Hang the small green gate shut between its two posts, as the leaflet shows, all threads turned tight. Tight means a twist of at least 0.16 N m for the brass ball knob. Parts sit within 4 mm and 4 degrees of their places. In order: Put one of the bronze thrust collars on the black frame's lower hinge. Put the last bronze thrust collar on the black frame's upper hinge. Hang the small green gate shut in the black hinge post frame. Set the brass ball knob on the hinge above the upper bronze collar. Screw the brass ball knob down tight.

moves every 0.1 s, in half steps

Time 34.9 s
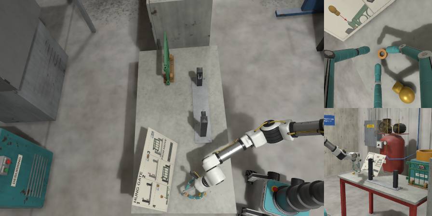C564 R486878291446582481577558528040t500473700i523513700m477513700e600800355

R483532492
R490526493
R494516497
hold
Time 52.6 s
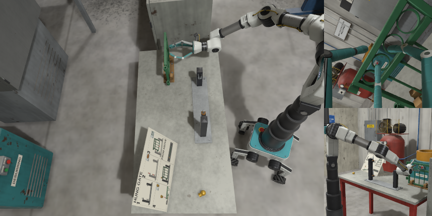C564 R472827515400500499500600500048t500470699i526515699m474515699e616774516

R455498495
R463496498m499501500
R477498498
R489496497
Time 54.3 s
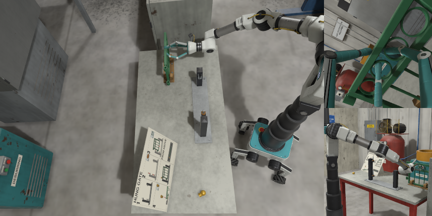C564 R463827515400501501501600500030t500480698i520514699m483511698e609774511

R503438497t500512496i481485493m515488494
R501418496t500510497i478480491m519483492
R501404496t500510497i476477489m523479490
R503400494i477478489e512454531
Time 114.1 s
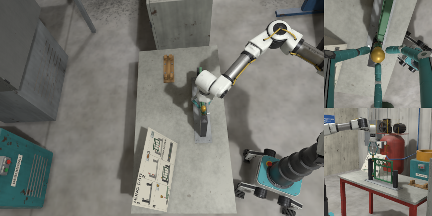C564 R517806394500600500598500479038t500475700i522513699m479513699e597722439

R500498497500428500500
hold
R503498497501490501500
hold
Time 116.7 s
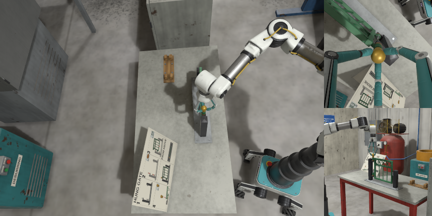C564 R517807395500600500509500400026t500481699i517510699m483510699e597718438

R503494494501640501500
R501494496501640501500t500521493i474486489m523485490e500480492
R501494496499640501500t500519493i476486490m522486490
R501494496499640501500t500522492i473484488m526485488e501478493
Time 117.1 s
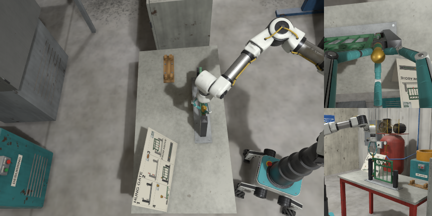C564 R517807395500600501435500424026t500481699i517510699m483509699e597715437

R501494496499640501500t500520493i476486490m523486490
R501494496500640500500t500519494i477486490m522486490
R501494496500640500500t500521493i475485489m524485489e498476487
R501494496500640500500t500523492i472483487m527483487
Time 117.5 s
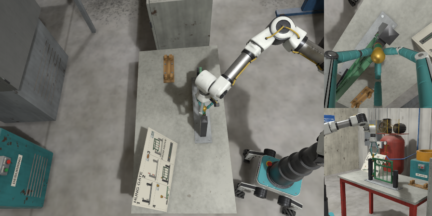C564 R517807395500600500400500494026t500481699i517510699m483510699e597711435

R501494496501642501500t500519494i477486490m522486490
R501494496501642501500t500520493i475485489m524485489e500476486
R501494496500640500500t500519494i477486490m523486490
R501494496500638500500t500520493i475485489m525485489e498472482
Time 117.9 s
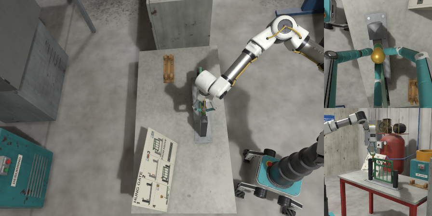C564 R517807394500600500427500568026t500481699i517510699m483510699e597707433

R501494496500626500500t500519494i477485490m523486490
R501494496501612501500
R501494496501596501500t500520493i475484489m524484489e500480486
R501494496500582500500i474486489
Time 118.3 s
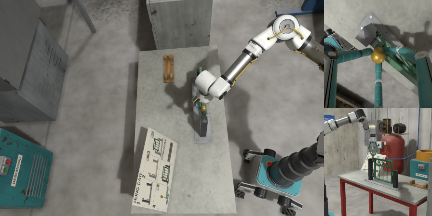C564 R517807394500600500486500599026t500481699i518509699m484511699e596702430

R501494496500570500500t500523492i469485487m525480487
R500494497500558500500t500525491i465485484m527477485
R500494497501548501500t500526490i463486483m527473484
R501494499501536501500i462488483m526471484e500490492
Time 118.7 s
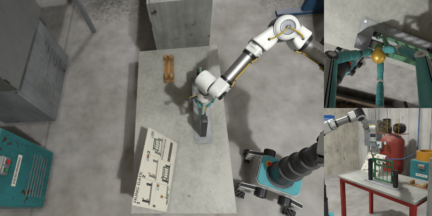C564 R517807394500600500522500598026t500482698i519506699m487514698e596700428

R501494499500524500500t500526491i461490484
Rm525469484
R503492497500506500500i461491484
Ri460492484m524468484
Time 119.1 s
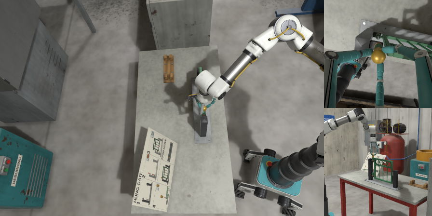C564 R517807394500600500531500595025t500482699i519506699m486514698e596699427

hold
Rt501526491i459493484m524466484
hold
Rt501526491i459494484m523465484
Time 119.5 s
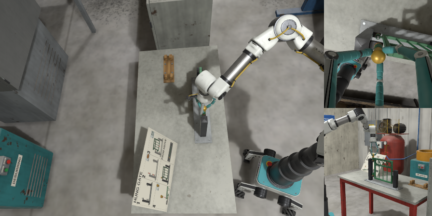C564 R517807394500600500531500595025t500482699i518506699m486513699e596699427

R503490497
R503488497t501526491i459495484m523465483
hold
hold
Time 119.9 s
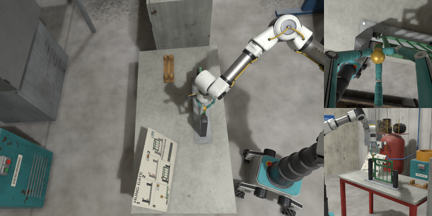C564 R517807395500600500531500595025t500481699i516508699m483511699e596699427

R504488496500516500500
R506488497500526500500
R504488496500526500500t501526491i461495484m525466483
R504490499t501525491i459494483m530475483
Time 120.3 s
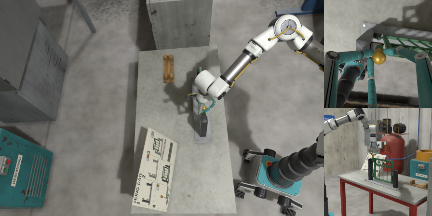C564 R516806394499600500540501592020t500486698i513512699m492485690e596698427

R516496501501508499500t500520492i474479486m518509497
Rt500514495i487479492m513511500
Rt500510496i495481495m509513501
Rt500505498i498489498m504515503
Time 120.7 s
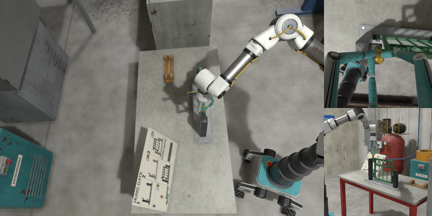C564 R515804395498600500543501590012t500489697i509507697m493488691e597697427

Rt500503499i497497499m501505501
Rt500500501i497504500m500498500
Rt500499500i497504500m499499500
R513512498t500499500i498505500m499499500
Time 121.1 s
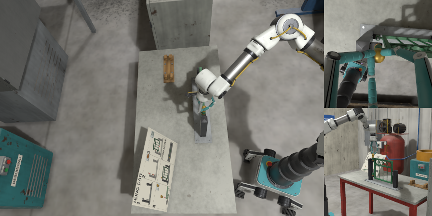C564 R516804394498600500543501590016t500486698i513507697m490488692e597697427

Rt500499499i498505499m499501500
Rt500499499i498505499m499502500
Rt500491501i506506501m489512504
Rt500487502i510505502m482517507
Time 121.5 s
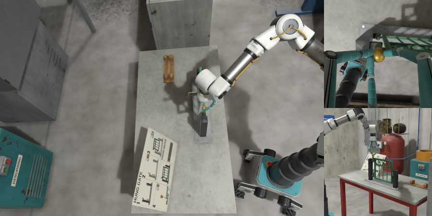C564 R517805394499600500543501590023t500482697i515513697m489488691e597698427

Rt500486502i512504502m482529509
Rt500495501i506500501m489522505
R503500497500480500500t500501501i501498501m500510502
R503498494500442500500m504500500e499514510
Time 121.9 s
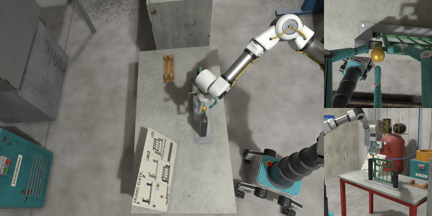C564 R517805395500600500541500591048t500471699i525515699m471516700e597698427

R501498496500428500500
R500498497501446499500
hold
R501498496500492500500
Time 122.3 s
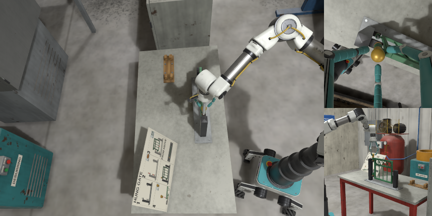C564 R517806395500600500510500599043t500472700i524514700m476514699e597700428

hold
R503498497
Rt500504500i497498500m502499500
R501500499t500509500i492495500m507496500
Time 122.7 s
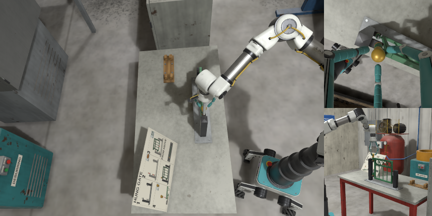C564 R517806394500600500509500600041t500473700i523514700m476514699e597700429

R501502499t500502499i498499499m502499499
R501502499t500509497i489494496m511494497
R501502499t500517494i479488492m521488492
hold
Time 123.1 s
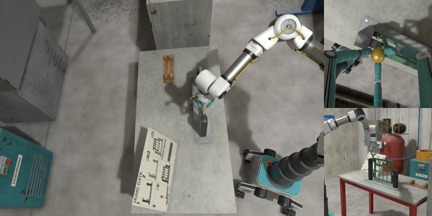C564 R517806395500600500509500600027t500480698i517510698m483510698e597700429

Rt500518495i478487492m520488493
Rt500518494i477486491m522487492
hold
Rt500520494i476485490m523486491
R503498497500502500500t500518494i477486491m522488492
R503498497500512500500t500520494i476485490m523487491
R503498497500522500500t500522492i472483488m526485489
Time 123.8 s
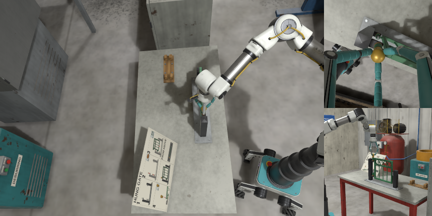C564 R517806395500600500513500599026t500480698i517509698m484510698e597700429

R501498499500528500500t500518494i477487491m521487492
R501498499500526500500i476488491
R501498499500518500500t500521493i472487489m522484490
Rt500524492i468486487m525481488
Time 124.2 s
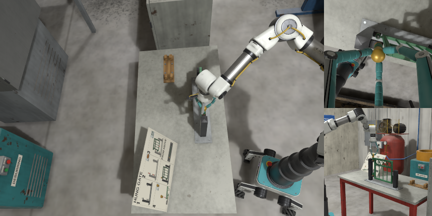C564 R518806395500600500525500597026t500480698i519508699m486512698e597700428

Rt500526490i464485484m527478486
hold
Ri463486484
Rt500526491m526477487
R500498497501508501500
R500498497501518501500
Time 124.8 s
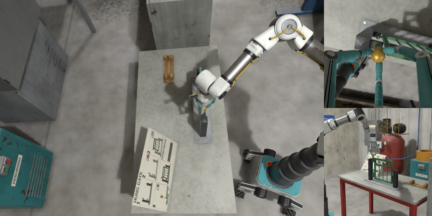C564 R518806394500600500528500596026t500481698i519508698m486512698e597700428

R500498497500522500500i463487485m526476486
R500498500500518500500
Ri462489485m525474486
hold
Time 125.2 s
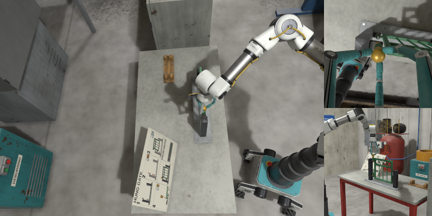C564 R517806394500600500536500593026t500481698i519507698m486512698e597699428

R501500499i461490484m524472486
hold
Rt501519493i470493489m519479490
Rt500507498i490498497m506493497
Rt500499500i501500500m499500500
Rt500499500i501501500m499501500
Rt500499500i501501500m499500500
Rt500499500i501502500m498501500
Rt500495500i505504500m494502500
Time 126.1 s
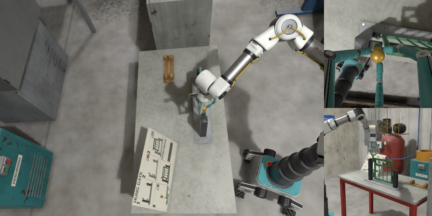C564 R517806395500600500536500593031t500478698i521508699m484514698e597699428

Rt500491501i505506501m491502501
hold
R501496496t500497501i502504501m495500501
R501494496501498501500i501502500
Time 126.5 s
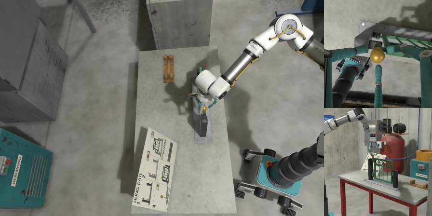C564 R517806395500600500536500593047t500469699i526514700m475516699e597699428

R503478497503488508500
R506462497503478517500e530468518
R517450497506470525500
R531448494508468530500
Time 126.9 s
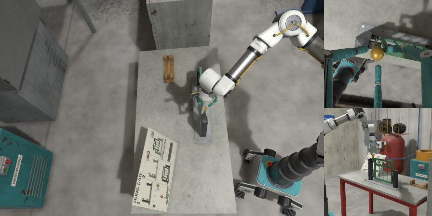C564 R517802395492600502527501596047t500470700i526515699m474515699e601694430

R551450491510468532500
R566452489510470532500e586454552
R576454487512472534500e592480572
R580456486512474534500e591514590
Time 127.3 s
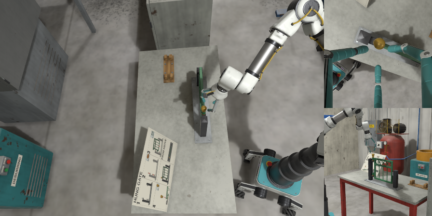C564 R526794394473596505510498599047t500470700i526515699m474515699e614686438

R578458486510474535500e588544599
R572460489510476532500e581560595
R551470491507482524500e558550567
hold
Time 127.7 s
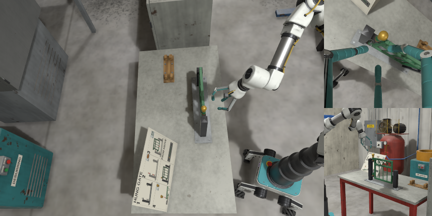C564 R536787393455589505497492600047t500470700i526515699m474515699e628693453

hold
hold
hold
hold
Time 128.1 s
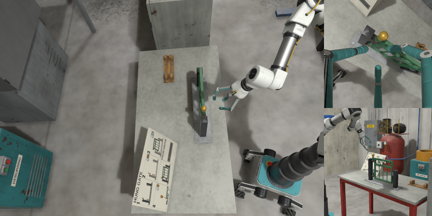C564 R537786393453588505496492600047t500470700i526515699m474515699e628694454

hold
hold
R500500497
R500502497
hold
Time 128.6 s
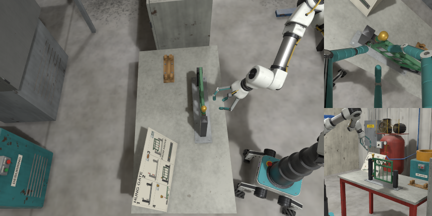C564 R537787393453588505496492600047t500470700i526515699m474515699e628694454

hold
hold
hold
hold
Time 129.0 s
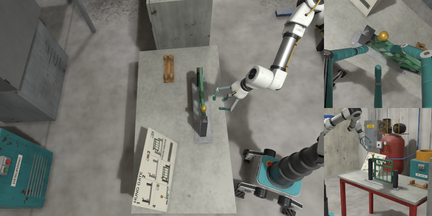C564 R537787393453588505496492600047t500470700i526515699m474515699e628694454

hold
hold
hold
hold
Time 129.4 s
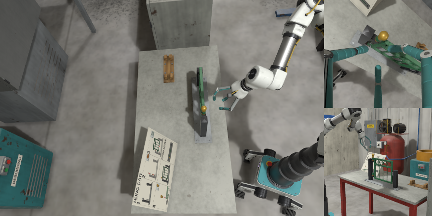C564 R537787393453588505496492600047t500470700i526515699m474515699e628694454

done
